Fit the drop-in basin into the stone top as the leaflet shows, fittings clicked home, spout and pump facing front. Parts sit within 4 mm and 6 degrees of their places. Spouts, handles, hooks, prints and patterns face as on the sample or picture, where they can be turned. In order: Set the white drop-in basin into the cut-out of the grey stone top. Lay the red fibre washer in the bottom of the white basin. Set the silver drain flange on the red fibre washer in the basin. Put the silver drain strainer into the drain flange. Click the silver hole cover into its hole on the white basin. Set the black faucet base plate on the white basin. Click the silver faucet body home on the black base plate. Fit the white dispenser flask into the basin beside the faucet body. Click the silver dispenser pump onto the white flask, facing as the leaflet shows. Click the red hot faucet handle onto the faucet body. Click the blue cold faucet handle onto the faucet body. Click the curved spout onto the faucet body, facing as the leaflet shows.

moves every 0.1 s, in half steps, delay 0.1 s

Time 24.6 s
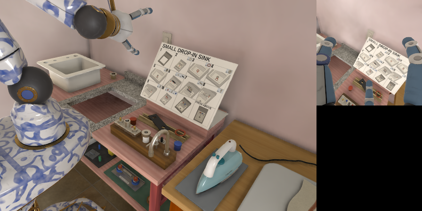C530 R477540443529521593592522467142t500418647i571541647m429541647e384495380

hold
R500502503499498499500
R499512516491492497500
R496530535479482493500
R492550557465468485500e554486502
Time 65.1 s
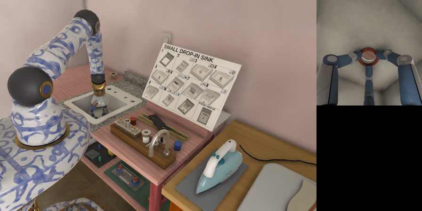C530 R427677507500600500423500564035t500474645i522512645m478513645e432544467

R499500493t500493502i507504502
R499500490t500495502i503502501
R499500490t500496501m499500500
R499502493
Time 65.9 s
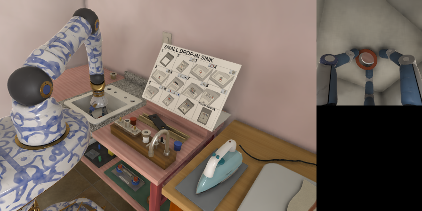C530 R427677505500600500423500564049t500466647i527516647m472516646e431543467

Rt500506498i494496498m505497498
R499500501t500506498m506496498
R496500501i497498499m504497499
R493500501t500498500i504502501m498501501
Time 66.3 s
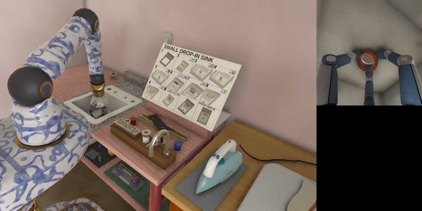C530 R427677505500600500423500564040t500471646i523513645m476514645e431543467

R492500500
Rt500498501
hold
Rt500501500i499499500m501500500
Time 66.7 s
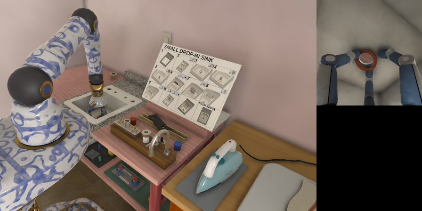C530 R425677505500600500423500564044t500469646i526515646m474515646e430543467

hold
Ri499500500
R500498500t500499500i501501500m499500500
Rt500495501i505503501m495503501
R500498500t500495501m494503501
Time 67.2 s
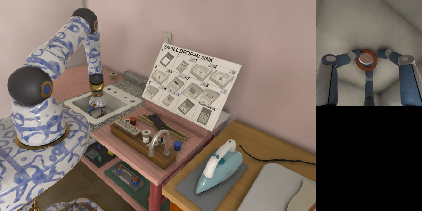C530 R425677505500600500423500564043t500470646i525515646m475515646e430543467

R500498500t500489500i510506500m490506500
Rt500491500i509505500m491505500
hold
hold
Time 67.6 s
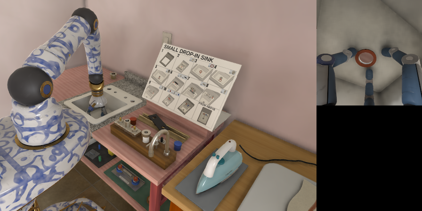C530 R425677505500600500423500564064t500459647i534520647m466520646e430542467

Rt500499500
hold
hold
R500476500t500505500i496497500m504497500
R500450500503502500500t500504499i495497499
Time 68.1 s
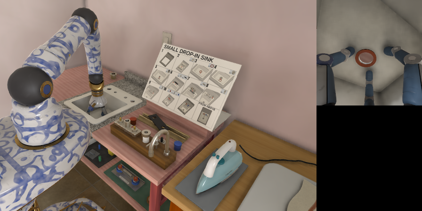C530 R425677505500600500423500564069t500457647i537521647m463521647e430542467

R501428499510504499500t500502500i498499500m501499500
R503416497517508497500t500502500i498499500m502499500
R508404494523510494500t500506499i493496499m507496498
R515400493525512494500t500502500i497499500m503499500
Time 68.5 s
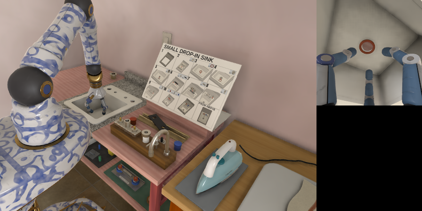C530 R426660505502600509426495567061t500462646i533519646m466519647e428529460

R524402493521514496500t500499500i501501500m500501500
R535406493517516497500m497502501
R555418490511518497500
R569432487508516497500
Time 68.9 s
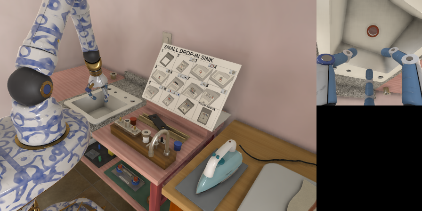C530 R433639503507597524433487573059t500462646i532519646m468519646e424512446

R582452485508514497500
R586468484508512497500
R579478485507508496500
R565482488506506497500
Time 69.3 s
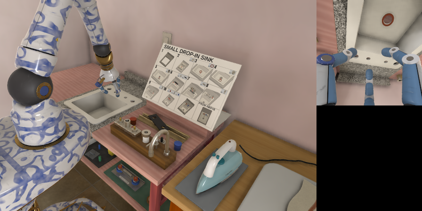C530 R450630500512595529440483578060t500462646i533519646m467519647e430505435

R537490494
hold
hold
hold
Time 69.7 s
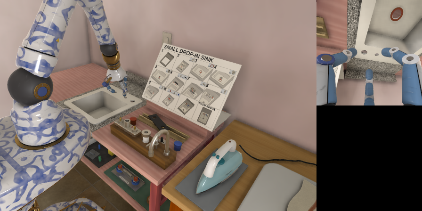C530 R457628499513594531442482579060t500462646i533519646m467519647e435505432

hold
B501504499
B502512499
B503521498
B504529496
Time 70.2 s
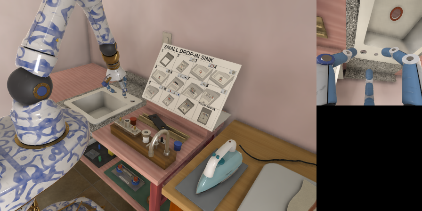C530 R456628500513594531442482579060t500462646i533519646m467519647e433505433

R500500500 B505536495
B506542495
B507548494
B508552493
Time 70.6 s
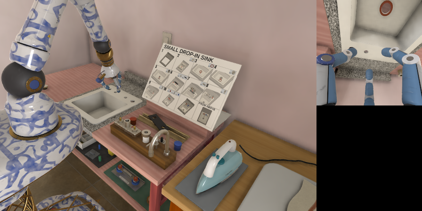C530 R447628510514594531443482580060t500462646i533519646m467519647e423505444

B509555493
B509557493
B509557493
B508556493
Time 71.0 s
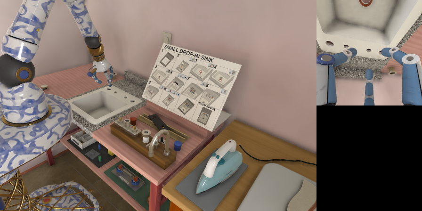C530 R433628526514594530444482581060t500462646i533519646m467519647e408505460

B508553494
B507550494
B507545494
B506539495
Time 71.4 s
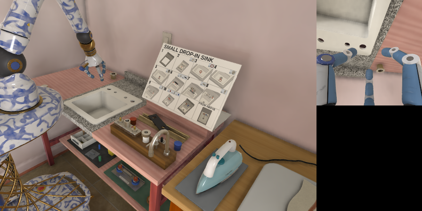C530 R419628542515594530446482582060t500462646i533519646m467519647e393505476

B505532496
B504524497
B502516498
hold
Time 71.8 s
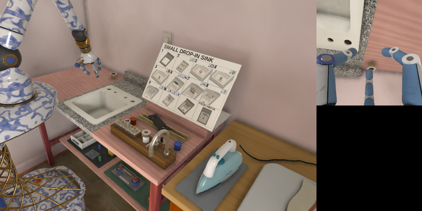C530 R411628552515594530447482583060t500462646i533519646m467519647e384505487

hold
hold
hold
hold
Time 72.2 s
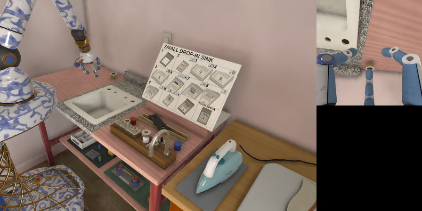C530 R410628553515594530447482583060t500462646i533519646m467519647e383505488

hold
R510500519499506504500
R520500541498514506500
R527500555498522509500
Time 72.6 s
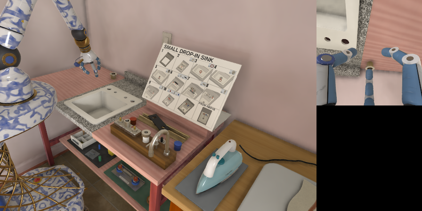C530 R411628555515594529449482584060t500462646i533519646m467519647e384505489

R529500559499528510500
R530502557502530510500
R530504557503532508500
R528502556502534510500
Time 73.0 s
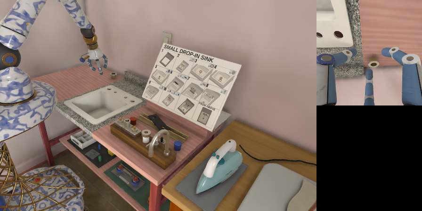C530 R417628567513596526467480592060t500462646i533519646m467519647e388512496

R528502553499534510500
R527504552497532510500
R527504552492530512500
R525506551487528512500
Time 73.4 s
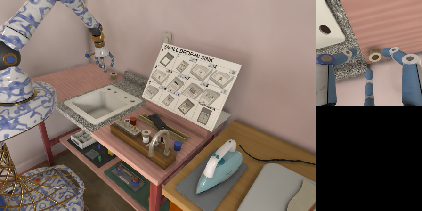C530 R423629578511597522493479598060t500462646i533519646m467519647e391520504

R525510548483526514500
R523512546481524513500
R523518541482520511500
R515528529486514507500
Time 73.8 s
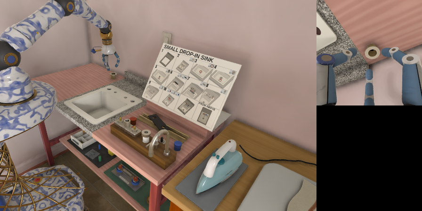C530 R428631588504600508514492599060t500462646i533519646m467519647e394538515

R508532518492508503500
R503522508
R503508503
R503498500500500500500
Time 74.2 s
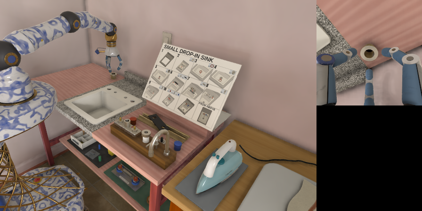C530 R429637592500600500521500598060t500462646i533519646m467519647e395555521

hold
hold
R503518500
R503536500
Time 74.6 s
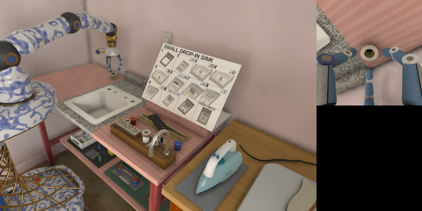C530 R430637592500600500521500598060t500462646i533519646m467519647e396555521

R503540500
R502532501
R500518500
R500506500
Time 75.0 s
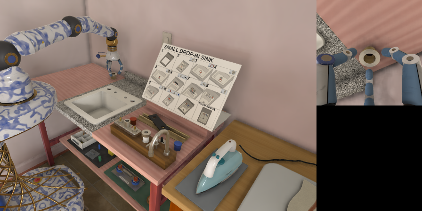C530 R430645592500600500521500598060t500462646i533519646m467519647e396560522

hold
Rt500502500i498499500m502498500
Rt500504500i496498500m504497500
Rt500504500
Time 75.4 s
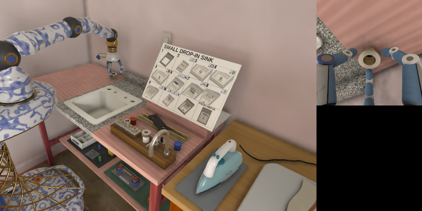C530 R430645593500600500521500598058t500463646i532519646m468518647e396561522

Rt500504500i496498500m505498500
Rt500504500i497498500m504498500
Rt500504500i497498500m504498500
Rt500504500i497498500m504498500
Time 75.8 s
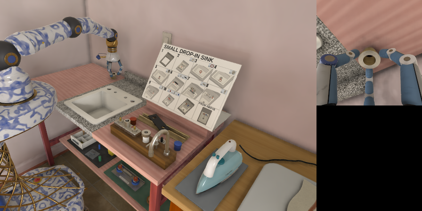C530 R430645592500600500521500598047t500469646i528516646m473516647e396561522

Rt500499500i501500500m501500500
Rt500507498i490494497m510494496
Rt500516494i480488491m520488490
Rt500522491i473485486m527484485
Rm525485486
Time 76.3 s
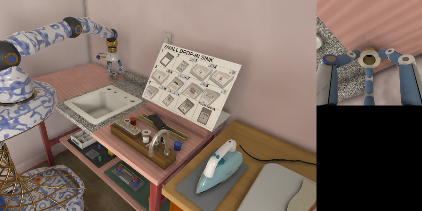C530 R430645592500600500521500598042t500471646i526515646m476514646e396561522

Ri475485487m524486487
hold
hold
R500478500
R501456496
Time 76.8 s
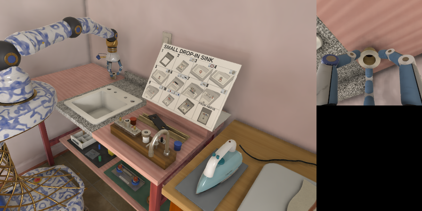C530 R430645592500600500521500598041t500471646i525515646m476513646e396561522

R499452470505504497500
R498462441512506495500
R495472414518508492500
R495482398520512488500
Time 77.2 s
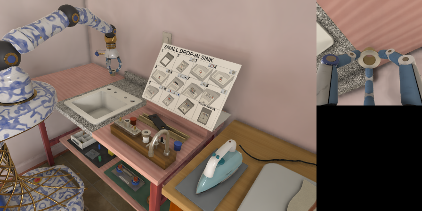C530 R430637587502600504523495597041t500471646i525515646m476513646e396543517

R493490389522514487500
R492494383523516488500
R491498384520516488500
R493500386515518492500i476484487m524487488
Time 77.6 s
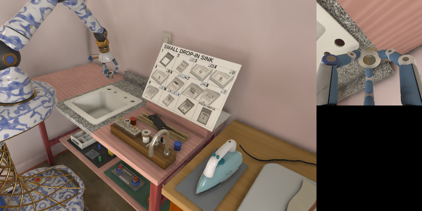C530 R430634568512597519530478593041t500471646i525515646m476513646e392518500

R494502387508518497500
R494506390503520500500
R496512391495520503500
R497518392489518509500
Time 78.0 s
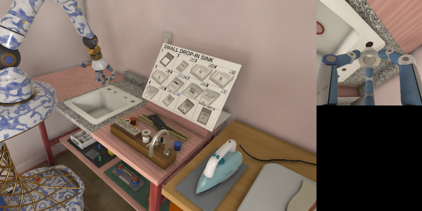C530 R429634544520594527540467585041t500471646i526515646m476514646e389508488

R498530398485518514500
R497544402480518517500
R499560415479516519500
R500574426479516521500
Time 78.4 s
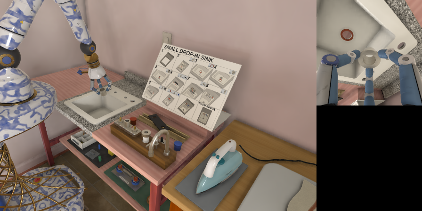C530 R428641518516598515556479580041t500471646i526515646m476514646e393507483

R500584448483514520500
R500586469487510515500
R500574484491506511500
R500560494495504506500
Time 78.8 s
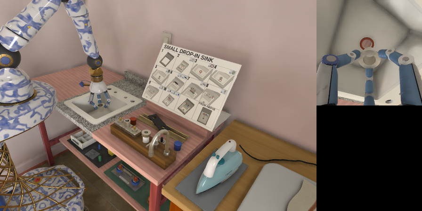C530 R428659506502600502565497576041t500471646i526515646m476514646e407519488

R498536499
R500514500
hold
R500498500
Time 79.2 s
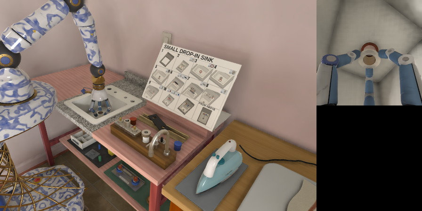C530 R428668505500600499567501575041t500471646i526515646m476514646e411527491

hold
R500502500
R502506501500502503500i475484487m523486488
R503508500
R503510500
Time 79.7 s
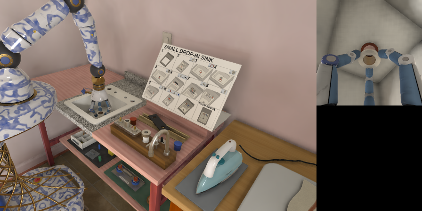C530 R428669505499600499567501574041t500471646i526515646m476514646e412527491

R500510500
R500508500
R500504500
R500502500
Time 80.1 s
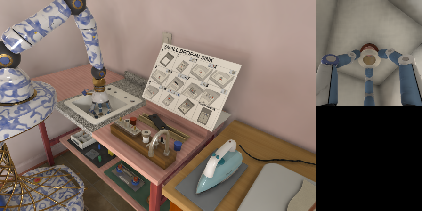C530 R429671505498600499567501574041t500471646i526515646m476514646e413529492

R497502500
R497502497
R498504499
R500506500
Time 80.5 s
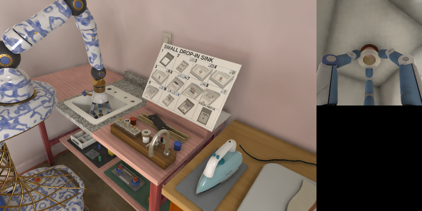C530 R428672505499600500567501574041t500471646i526515646m476514646e414530492

R500510500
R500510500m522485489
R500506500
hold
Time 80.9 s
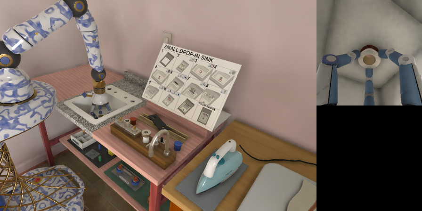C530 R428674505499600499567501574041t500471646i526515646m476513646e415532493

hold
R500508500
R500516500
R500516500i476483487m524487488
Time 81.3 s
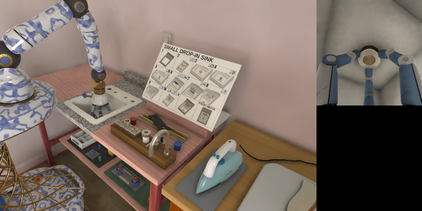C530 R428674505499600500567501574041t500471646i525515646m476513646e415533493

R500512500
R500506500
R500502500t500516494i481487491m518489492
Rt500506498i493496498m506496498
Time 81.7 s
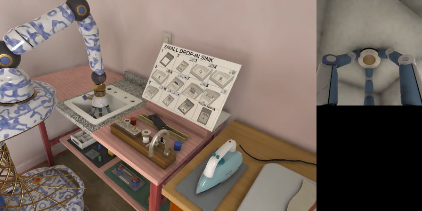C530 R428678505499600500567501574041t500471646i526514646m476514646e416535494

Rt500499500i500501500m499500500
Rt500499500i501501500m499501500
Rt500499500i501501500m498501500
Rt500499500i501501500m498501500
Rt500498500i502501500m497501501
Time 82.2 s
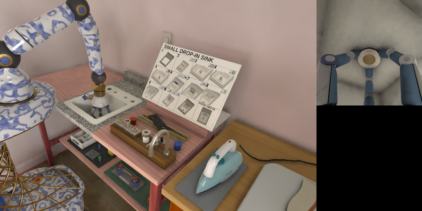C530 R428678505499600500567501574046t500468646i528515646m475514646e416535494

hold
Rt500500499i502502500m497502501
hold
Rt500501500i500501500m497502501
Rm496502501
Ri500499500
R500498500t500501501i499499501m500500501
R500476500t500507501i494496501m506497501
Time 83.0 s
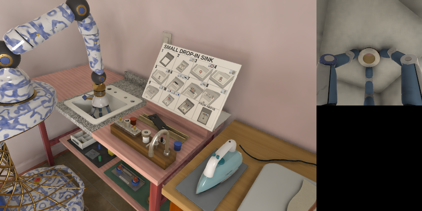C530 R428677505499600500567501574049t500467646i529517646m473515646e416535494

R501448498500502500500t500510500i490495500m508496500
R504422495503506497500t500506500i494497500m505498500
R509408492507512492500t500504500i495497500m504498500
R518400482509518487500t500503499i497498499m503498499
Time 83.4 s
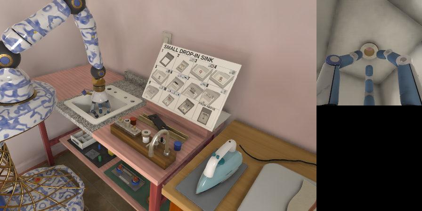C530 R429668505500600500569500573033t500476647i522513647m479512647e412526490

R529400472511520484500t500508497i491495496m509494496
R541408461513522482500t500502499i498499499m502499499
R553418451511524481500t500503499i495497498m504498498
R564432441510528482500t500497502i503502502m496502502
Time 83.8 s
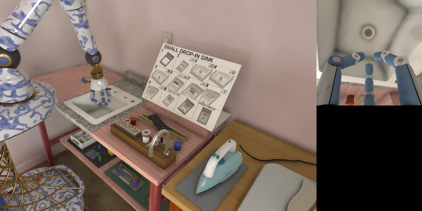C530 R435646499512599508578486562021t500481645i516509644m485509644e402509477

R569444435509528484500
R574460432506528484500t500497501
R578470430505530485500
R581478427502532491500
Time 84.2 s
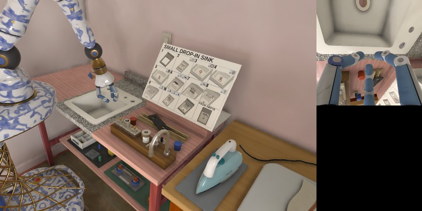C530 R450634486526596511586472543027t500479647i518511646m482510646e397502465

R583486424503530497500
R583492424502530501500
R582496426500530506500
R584498427499530510500
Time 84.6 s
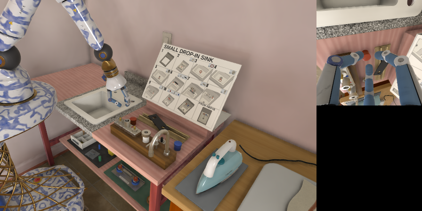C530 R468630469531595506592469522028t500478646i519511646m481511646e402504458

R585502425500528513500
R585502425501528517500
R585504422500526521500
R586504424500524521500
